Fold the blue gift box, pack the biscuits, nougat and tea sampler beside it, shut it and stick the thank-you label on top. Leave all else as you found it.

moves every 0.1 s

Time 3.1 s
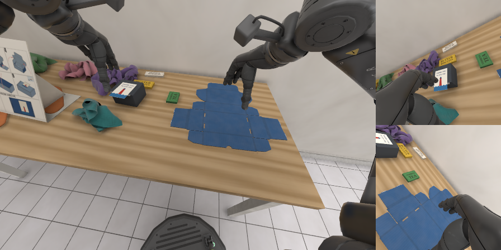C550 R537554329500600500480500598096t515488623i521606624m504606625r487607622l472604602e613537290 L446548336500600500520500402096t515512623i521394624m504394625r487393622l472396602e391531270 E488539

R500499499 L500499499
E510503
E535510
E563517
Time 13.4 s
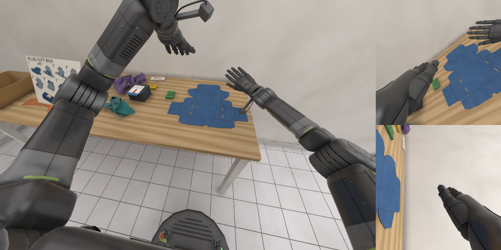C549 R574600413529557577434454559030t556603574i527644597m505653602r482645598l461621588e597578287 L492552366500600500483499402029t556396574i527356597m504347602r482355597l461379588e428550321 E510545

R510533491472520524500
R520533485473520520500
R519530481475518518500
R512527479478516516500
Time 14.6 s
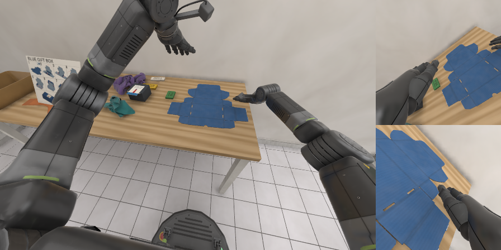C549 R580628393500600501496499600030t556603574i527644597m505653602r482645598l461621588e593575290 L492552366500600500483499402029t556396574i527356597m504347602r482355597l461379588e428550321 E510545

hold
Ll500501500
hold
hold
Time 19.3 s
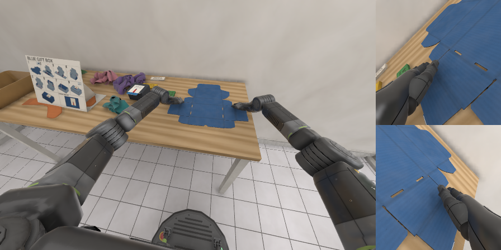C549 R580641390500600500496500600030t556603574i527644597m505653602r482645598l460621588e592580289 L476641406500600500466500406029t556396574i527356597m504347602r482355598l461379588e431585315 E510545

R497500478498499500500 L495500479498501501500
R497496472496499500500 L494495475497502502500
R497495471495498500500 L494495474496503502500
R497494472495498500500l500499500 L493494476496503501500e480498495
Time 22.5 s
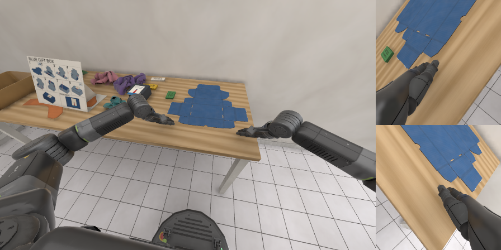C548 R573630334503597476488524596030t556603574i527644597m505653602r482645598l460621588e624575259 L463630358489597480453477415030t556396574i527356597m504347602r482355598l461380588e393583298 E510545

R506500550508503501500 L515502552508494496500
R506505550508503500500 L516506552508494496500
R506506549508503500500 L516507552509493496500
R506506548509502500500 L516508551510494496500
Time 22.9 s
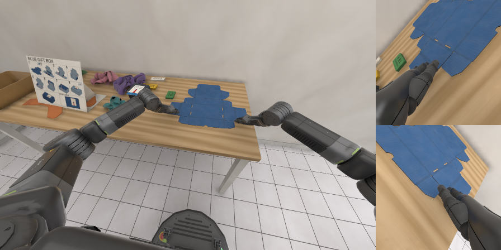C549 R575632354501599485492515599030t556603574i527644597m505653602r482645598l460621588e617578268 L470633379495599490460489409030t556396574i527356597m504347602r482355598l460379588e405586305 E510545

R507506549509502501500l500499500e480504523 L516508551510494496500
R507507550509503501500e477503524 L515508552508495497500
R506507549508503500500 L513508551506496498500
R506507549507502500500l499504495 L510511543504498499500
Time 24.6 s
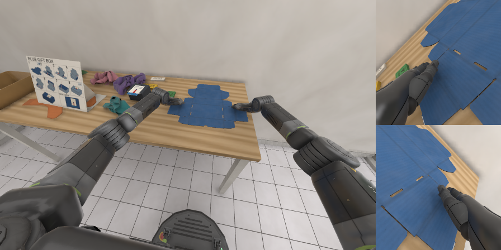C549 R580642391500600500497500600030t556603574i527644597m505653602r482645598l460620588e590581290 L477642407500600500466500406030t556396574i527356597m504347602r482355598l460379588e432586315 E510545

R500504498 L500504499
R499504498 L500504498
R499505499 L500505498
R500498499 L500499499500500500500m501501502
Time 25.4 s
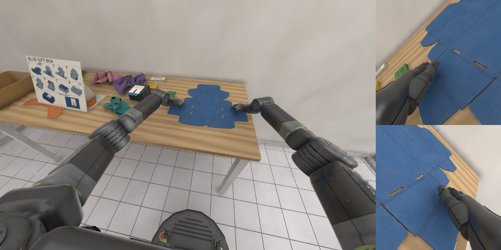C549 R580643391500600500497500600030t556603574i527644597m504654601r482645598l461621588e590581290 L477643407501600501466501406030t556396574i527356597m504346601r482355598l461381590e432587315 E510545

Rm500499502 Lm500502502l499496495
R499499497 L499499497499500501500
R498499489499499500500m500498502 L497499489498500502500
R497498479498499500500 L495499480497501502500
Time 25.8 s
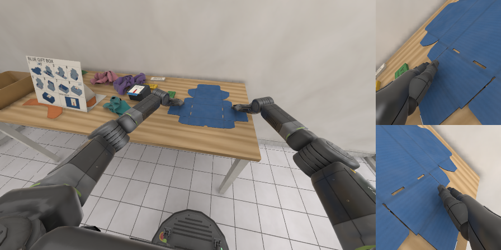C549 R580643390500600500496500600031t556603574i527644597m504654601r482645598l461620588e592582288 L477643406500600500466500406030t556396574i527356597m504345601r482355598l460380589e431587314 E510545

R497497472496499500500 L493498475495502502500m500503503
R497495471495498500500r500497502 L493496474494503502500r500503503
R497495472494498499500m501498503r500500499 L493496474494503502500m501504504r500503503
R497495472494498499500r500501499 L492496474494503502500m501504504r500502502
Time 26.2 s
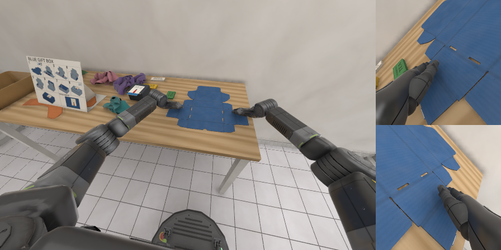C549 R579642379501600495494505600030t556603574i527644597m504654601r482644599l461620588e601583282 L474641396497600495463494407030t556396574i527356597m504346601r482356599l460380588e422589311 E510545

R497495472494498500500 L492496474494503502500m501504504r500499499
R497495472494498500500m501497503 L492496474494503502500m500504505r500499498
R497495472494498500500r500500499e514495490 L493495475494504502500m500503504r500499498
R497495473494497500500m500497503r500501498 L493495475493504502500m500504505r500500499
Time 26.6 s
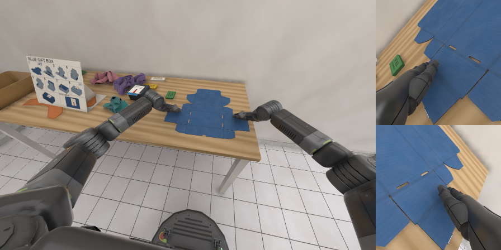C549 R578640367502599488491512599030t556603574i527644597m505654601r482645598l461621588e608582276 L471639386494599489459488410030t556396574i527356597m504346601r482355598l460380588e414589308 E510545

R498495473494497500500r500500499 L493495475493503503500
R497495473493498500500r500500501 L492495475494503503500
R497495473493498499500 L493495475494504503500m500504505
R497495472493498499500 L493495475493504503500e488494496
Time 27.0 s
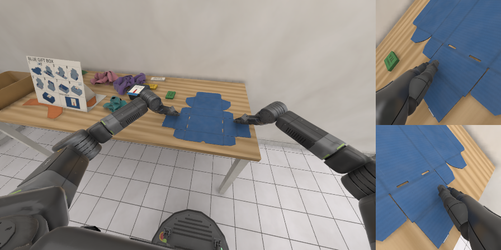C549 R576637356503598480488520597030t556603574i527644597m504654601r482646597l461621588e613580272 L468637376490598483455480413030t556396574i527356597m504346601r482356597l460379588e408588306 E510545

R497495472494497499500r500501499 L493495475493504503500m501505505
R497495472494497500500m500497504 L493495474494503503500m501504505
R496496473495499500500r500501498 L493497474495503502500m501504505
R495497472496500500500m501496504 L494498473496502502500
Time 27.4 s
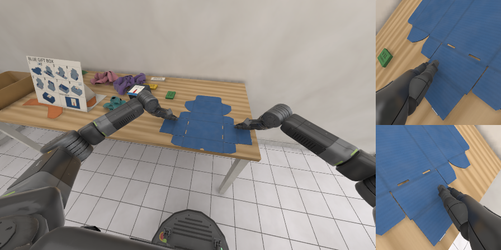C548 R575636345504596474486527595031t556603574i527644597m504654601r482646596l461621588e618579267 L465635366486596477452473417030t556396574i527356597m504346601r482356597l460379588e403587303 E510545

R495498472m501497503 L494499473m501506506
R496499472m501497503r500501498 L494499473497501501500m501506506
R495500471m501497503r500501498 L494500473
R495499472498500500500r500502497e509495487 L495500473498501500500m501503503
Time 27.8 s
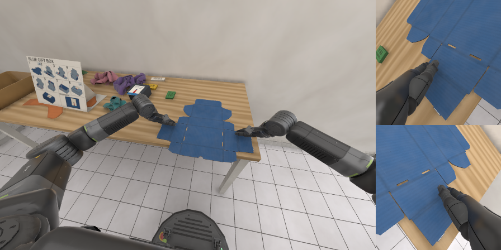C548 R573635334504596473486528595030t556603574i527644597m504653602r483643600l461621588e622579260 L463634356485596476451471418029t556396574i527356597m504348603r482356597l460379588e397587299 E510545

R495499472r500502497 L495500473498501501500
R495499473 L495500474498501501500
R496500482m500497503 L497500482m501503502
R498500492m500497504
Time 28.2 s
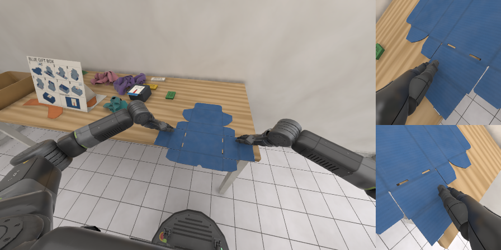C548 R571635324504596472486528595030t556603574i527644597m505653602r483642601l461621588e625578255 L461635347484596476450471418029t556396574i527356597m504348603r482356597l460379588e392586295 E510545

Rm500497504
Rm500497503 Lm501502502
Rm500497503 Lm501501502
R502494502497503506500 L502493495499504500500
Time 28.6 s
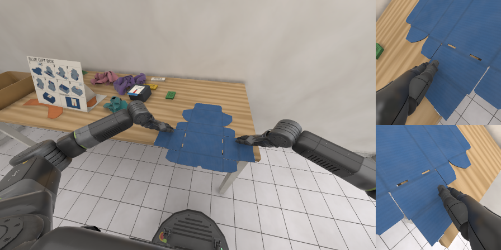C548 R571635324504596472486529595030t556603574i527644597m504653603r483642601l461621588e625578255 L461635347484596475450470419029t556396574i527356597m505348603r482356597l460379588e392586294 E510545

R505482506493509518500l500499500 L507478486499512500500
R508471510491514528500m500498502 L514470473499517500500m500501502l500501500
R508467514491516533500m500502498 L519477459499518500500m499498499
R508468516491517534500m500503497l499504495 L520487448499518500500m499498498
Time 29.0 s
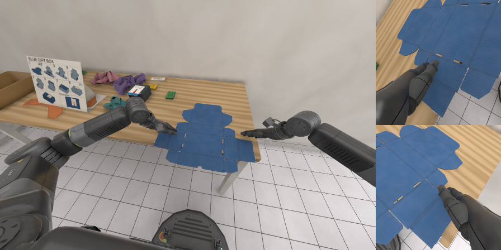C548 R572626327468588464491535593029t556603574i527644597m504651605r483642601l461618591e627576251 L465626337479595478435470430029t556396574i527356597m505348604r482356597l461381590e390584295 E510545

R507469518491517534500 L520492443499518500500l499496495e498499498
R507472518491517534500 L521495445500516500500m500499498e502502501
R507475519490516534500 L524500448500514500500m500500499e509508505
R508480520489516532500 L527510455499511500500
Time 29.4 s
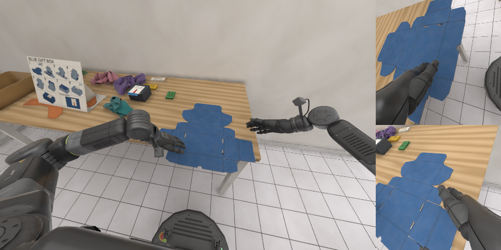C548 R574613335423556468494543590030t556603574i527644597m504653602r483642601l461620589e627578251 L474624315475595484421470447030t556396574i527356597m504347602r482356597l460380589e391585295 E510545

R508484521487516531500 L528521464
R509491521483515529500 L523525477
R509496521479514528500 L513521487
R508499522477514527500 L504515496500500499500
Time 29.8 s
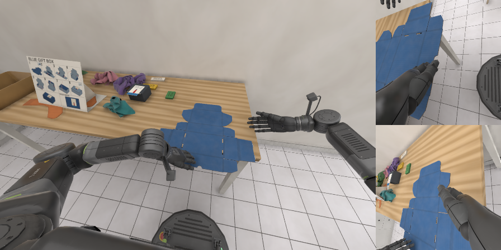C548 R577607344403512480491560579030t556603574i527644597m504653602r483642601l461620588e622584256 L483633304473595484418469452029t556396574i527356597m504347602r482356597l460380588e398593296 E510545

R508501521476513527500 L500513499m500501501
R509503521476513527500 L499511499
R509504522476513527500 L499506499
R509503522477513526500 Lm500501502
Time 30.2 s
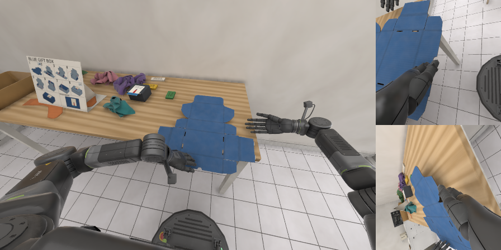C548 R581607354405470502477578558030t556603574i527644597m504653602r483642601l461621588e615590263 L484637304474595484418470452029t556396574i527356597m504347602r482356597l460380588e398595294 E510545

R508503521476513526500e483515509
R507502521476514526500e483519505 Lm500500501
R507501521476514527500e483520501
R501503520481511522500e483518503 Lm500499499
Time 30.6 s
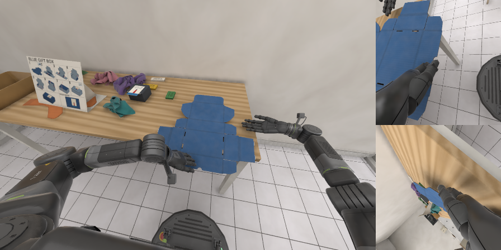C548 R585607365425443534455581537030t556603574i527644597m504653602r483642601l461621588e608597266 L483637304474595484418470452030t556396574i527356597m504347603r482356597l460379588e398595294 E510545

R488510519490506512500e480513510
R476514518
R470511518 Lm501499499
R469508519 Ll500498497
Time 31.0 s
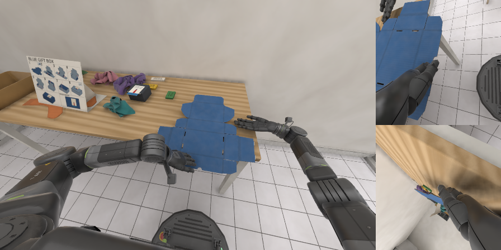C548 R578612373434438542448579533030t556603574i527644597m504653602r483642601l461621588e600600271 L483637304474595484418470452030t556396574i527356597m505346602r482356597l460379588e398595294 E510545

R468504519
R468500519 Lm500501501
R468500519 Lm500501500
R474499515 Lm499501500
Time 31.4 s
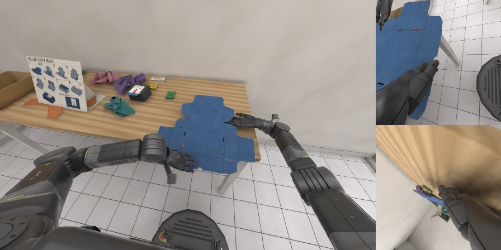C548 R565613381433439542448579533030t556603574i527644597m504653602r483642601l461621588e591599279 L483637304474595485418470452030t556396574i527356597m505346601r482356597l461380588e398595294 E510545

R486499507
Lm499501501
R501499499 Lm499502502
hold
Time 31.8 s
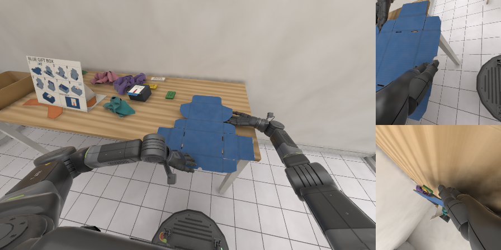C548 R562613383433439542448579533030t556603574i527644597m504653602r483642601l460621588e588598281 L483637303474595484418470452030t556396574i527356597m504347601r482356597l461380588e398595294 E510545

Lm500502502
Lm500502503
Rl500499500
L499500499
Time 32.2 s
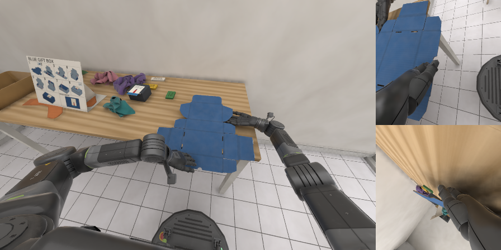C548 R562613384433439542448579533030t556603574i527644597m504653602r483642601l461619589e588598281 L484637303475595485418470452029t556396574i527356597m504347603r482356597l461380588e398595294 E510545

Rl500499500 Lm500501501
Rl499504495 L499500500
hold
hold
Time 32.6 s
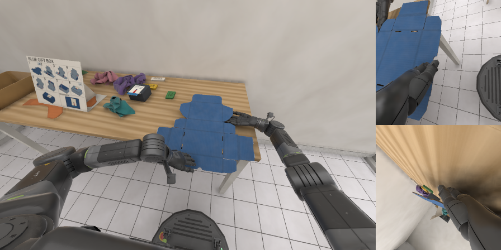C548 R562613384433439542448579533030t556603574i527644597m504653602r483642601l461620589e588598281 L483637304474595484418470452029t556396574i527356597m505347602r482356597l461379588e398595294 E510545

Lm499500500
L501498499500499500500
L506486502503492497500
L514472508506483494500
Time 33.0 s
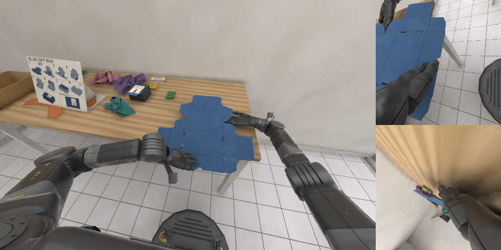C548 R562613383433439542448579533030t556603574i527644597m504653602r483642601l460621588e588598281 L485634305478596485421474445029t556396574i527356597m504347602r482356597l461379588e398595294 E510545

L522476520509478491500
Rl500503496 L527491531510477490500
L528503537511477490500
Rl500503495 L526507538511479491500
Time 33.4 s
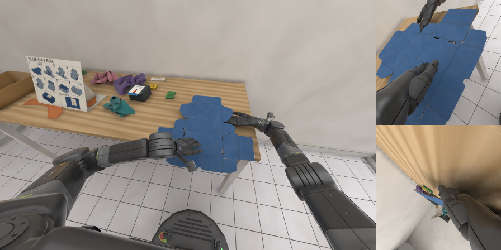C548 R562613383433439542448579533030t556603574i527644597m504653602r483642601l461621587e588598281 L496631318495600495441493420029t556396574i527356597m504347602r482356597l461379588e406600296 E510545

L519517530508486494500
Rl499502495 L510525521
Rl499502495 L503526511e501505495
Rl499502495 L501521504e499503496
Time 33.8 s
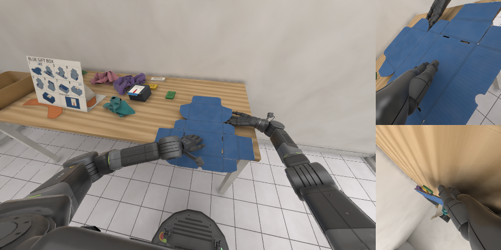C548 R562614383433439543449579533030t556603574i527644597m504653602r483642601l461623585e588598281 L501640326499600499447499415030t556396574i527356597m504346601r482356597l461379588e410604295 E510545

Rl499501496 L500518499500500500500m501500500
Rl498501496 L499518498
Rl498500497 L498514499
Rl498500497 Lm501503504r500501502
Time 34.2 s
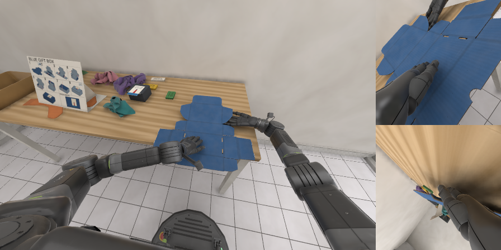C548 R562614384433439542449579533030t556603574i527644597m504653602r483643600l460625580e588598282 L501644327501600502448502415032t556396574i527355596m504343597r482354596l461379588e410606293 E510545

Rr499502497l498499500 Li500501500m501505507r500501502
Rr499502496 Li500501501
Rl498499502 Li499502502l500501500
R493496498503498499500r500503496l499499503 Lm501507508
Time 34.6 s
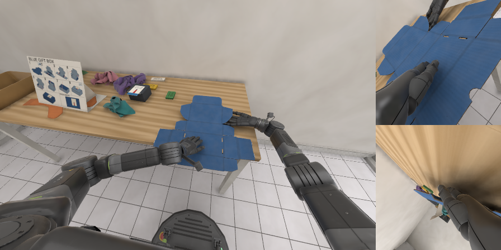C548 R562613384433439542449579534030t556603574i527644597m504653602r482644600l460626579e588598282 L501644326501600503448503415032t556396574i527356596m504343597r482354596l461380589e409606293 E510545

R479491494513496496500r500503495l499498503 Lm501508509r500502502
R467487490521493494500r499503495l499498503 Li500502502m502508509r500502502l499496495
R463485486524491493500r499502495l498497504 Li500502502
R467485482524490493500r497502495l496497505 Li501502503m505508509r501501502
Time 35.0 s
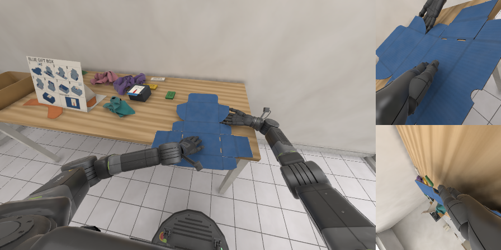C548 R551609379423439517454572551030t556604574i527644597m504653602r483646596l462627579e585599283 L501644327502600504449504414030t556396574i526357597m501344599r482355598l461380589e409606292 E510545

R476485478523489494500r498503494l496495506 Li501501502m506508510
R485486474522488494500r499500500l495495506 Lm506509510
R489488472522487494500r501498503l495495506 Lm507508509
R490490471522487493500r501498504l494495506e506497499 Li501500500m507509509r501502502
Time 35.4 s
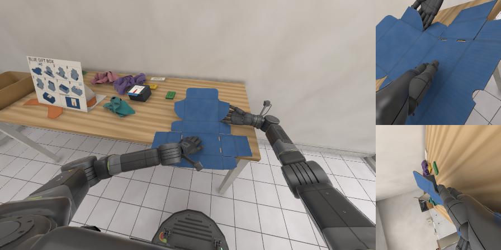C548 R547604368415449485453558566030t557603574i527644597m504653602r482646595l463626581e586598283 L501644327502600504449504414030t556396574i526358598m501345600r482356599l461380588e409606292 E510545

R491491470521486492500r501498503l494494507e508497498 Lm508508509
R493494470520486492500t499500501l493493507e507497499 L500507497m508509509
R494498471521485492500e504497501 Li501500499m508510510r500500499
R495501473521485492500l494494505e503496502
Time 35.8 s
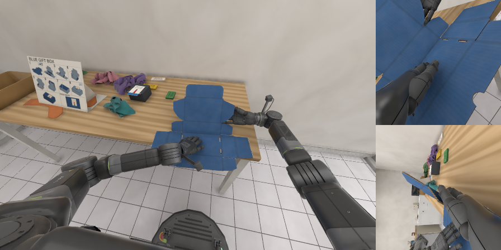C548 R544603356415470456447543573030t556604574i527644597m504653602r483645597l459621587e589596282 L501643327502600504449505414030t556396574i527357598m503346601r483356598l461379588e409606293 E510545

R496502474521485492500e503496502 Li500499499
R497504474521485492500l497497502e504496499 Lm507510510
R498506473521486492500t499500500l497498502e506499496 Lm507510510r499499500
R498508472521486492500 Li499500500m505511511r500501501
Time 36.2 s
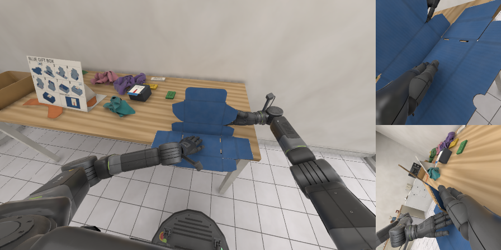C548 R544606345424497435437527573030t555604574i527644597m504653602r483645597l456620588e591595282 L501643327502600504449504414030t556396574i527356597m506346600r482355597l461379588e409606293 E510545

R498511472522487491500t499501500l500500501 Lr499500500
R497513473522488490500t502500500l501499501 Lr500500499
R497516475522490490500t499501500l502499501 Lm504511511
R496517477523491490500t500500501l500499501 Lm504511512
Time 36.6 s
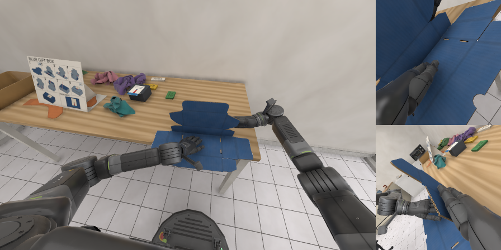C548 R543613335437530429428513569029t556604574i527644597m504653602r483645597l458621587e596598277 L501644327502600504449504414030t556396574i527356597m506346600r482356597l461379588e409606293 E510545

R496519479523493489500t501499500l501499501
R496519482522494488500t500499500l501499500 Lm503512512
R497520485522494487500t499501500 Lm503511511
R498521488522493487500t499501500r500499501l501500500e514501485 Lm503511511
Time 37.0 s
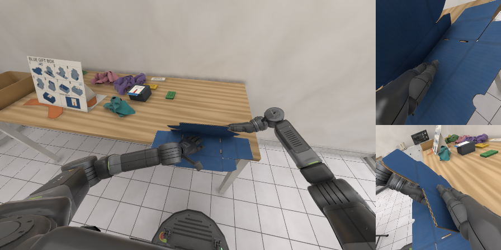C548 R542622328451563439424503565031t557603574i527644596m505654601r483645597l460621586e602601270 L501643327502600504449504414030t556396574i527356597m505346601r482355597l461379588e409606293 E510545

R499522489522493487500t498501500l500499502 Lm503512512
R500521491518495489500t500501500r499499502l500501500
R500517494510497494500r499499502l500501499 Lm503513512
R500513496t499500500r499499501 Lm503513513
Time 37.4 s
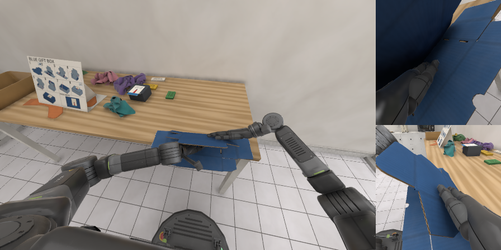C548 R542629326462580453420498561032t557604574i528645595m506656599r483646596l460622586e606601264 L501643327502600504449504414030t556396574i527356597m505346601r482355597l461379588e409606293 E510545

R499514495t501500500i499498502m498497503
R499506498494500500500t499500500m497496504l500501499
R500488506487502503500m497495505r498498503
R501475513479503507500i498496504m496496504 Lm504514513
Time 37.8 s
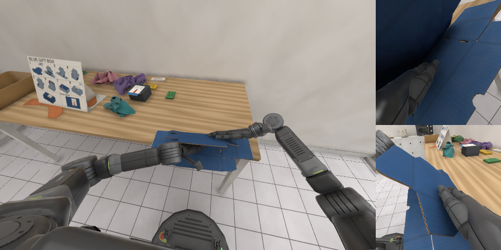C548 R542627327457574448422499563030t555604574i527644596m504654601r482646597l460623585e605602264 L501643327502600504448504414030t556396574i527356597m504346601r482355597l461379588e409606293 E510545

R502470517474505511500i499498503m497496504r498497504
R503472518471507514500m499497504r500499501 Ll500501500
R504474520470508515500m501500501r501500499
R504476522471508514500t501500500i500500499 Lm503513513l500501500
